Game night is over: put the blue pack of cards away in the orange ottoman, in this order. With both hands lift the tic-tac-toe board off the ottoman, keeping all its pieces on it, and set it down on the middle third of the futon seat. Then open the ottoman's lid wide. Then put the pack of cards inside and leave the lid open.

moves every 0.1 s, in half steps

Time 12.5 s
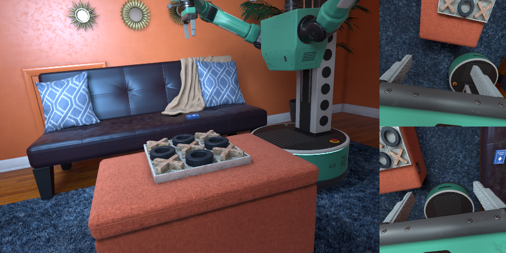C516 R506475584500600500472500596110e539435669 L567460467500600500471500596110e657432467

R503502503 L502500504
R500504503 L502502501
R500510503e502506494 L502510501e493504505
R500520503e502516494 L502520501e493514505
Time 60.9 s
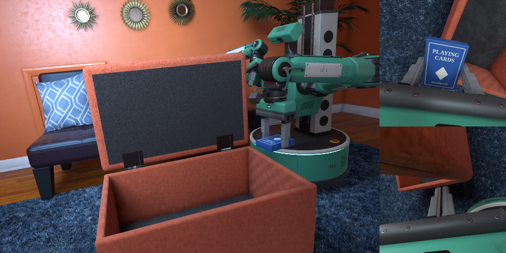C516 R575541563465583457473535590010e534519650 L561573425500600499455500590065e649529456

R466452595505496488527 L457534600500514500500
R461458595506494484500 L454532600502516501500
R456462594507492480531 L457532600503516500500
R455466590508492478500 L457536597501514498500e464492509
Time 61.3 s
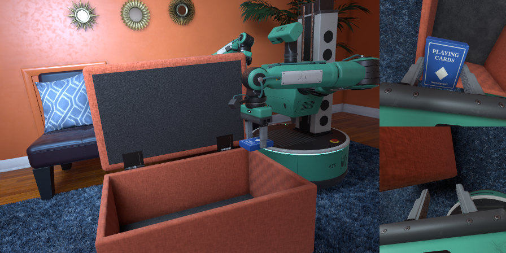C516 R568533579475588459473535590050e531520671 L553579443500600500464500593065e645530456

R457468584508492478510e504500600 L459540594500512500500
R467476566507494482500e510488584 L463552584500510500500
R478482544505496488500 L468566575502508501500
R489494519 L471582565
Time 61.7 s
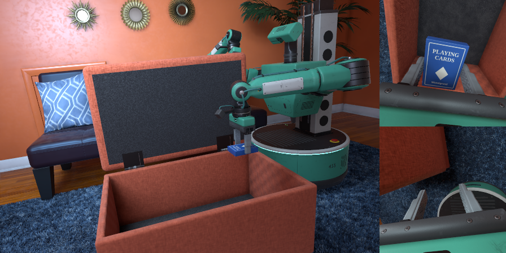C516 R561527593489592462473535590060e532521688 L544592462500600500472500596065e637531458

L475588557
R500502503500500500500 L477592551
L479596546e464522509
L486600535e467524508
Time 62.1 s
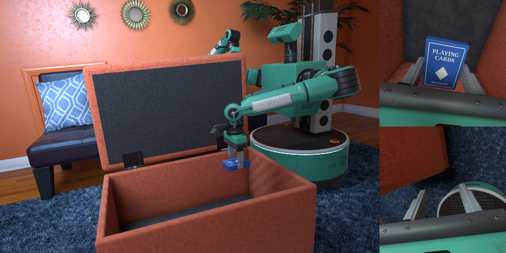C516 R561527594489592462474534590060e532522689 L539612472500600500472500596065e630536459

R502502501 L492604522e469528508
L497608510e476536506
L499608502e479538506
L500608500e478540507
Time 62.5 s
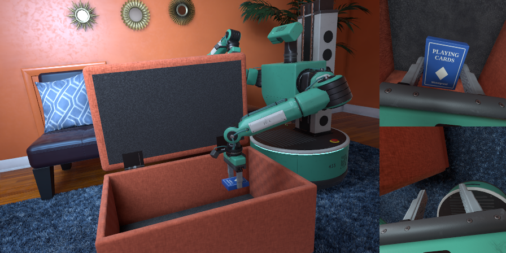C516 R561527594489592462473534590060e532522689 L538634474500600500472500596065e624544460

L500610500e475542510
L500612500e470544514
L500610500
L500608500
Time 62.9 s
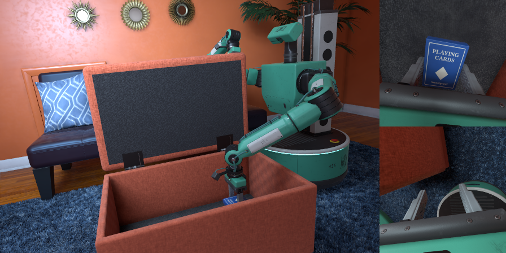C516 R561527594489592462473534590060e532522688 L538658474500600500472500596065e618554463

L500608500
L500598500e475546520
L500582500e475536520
L500562500
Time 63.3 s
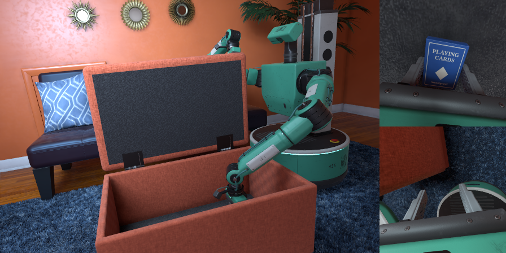C516 R561527594489592462474534590060e532522689 L539677474500600500472500596065e612565468

L500544500
L500526500
L499514502
L499506502
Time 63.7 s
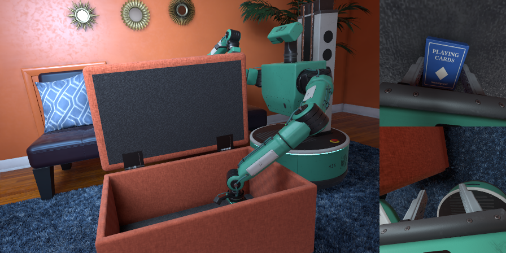C516 R561527594489592462473534590060e532522689 L539682474500600499472501596065e611570470

hold
hold
L500504500502500501526
hold
